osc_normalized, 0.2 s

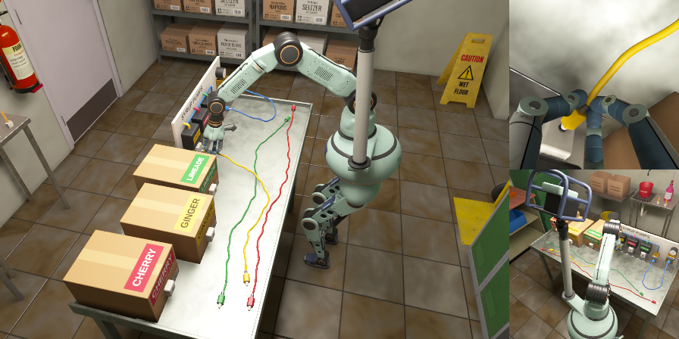R 515 301 60, 9 11 -99, -27 96 8, 4, tips 0 -17 146, 1 3 145, -8 5 146. Base. Camera -135 1392 1154, 28 -67 -69, -93 -38 0

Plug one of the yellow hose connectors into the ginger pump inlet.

[0.044, 0.007, 0.000, 0.000, 0.000, 0.000, 0.78, 0.000, 0.000, 0.000, 0.000, 0.000, 0.000, 0.000, 0.000, 0.000, 0.000, 0.000, 0.000]
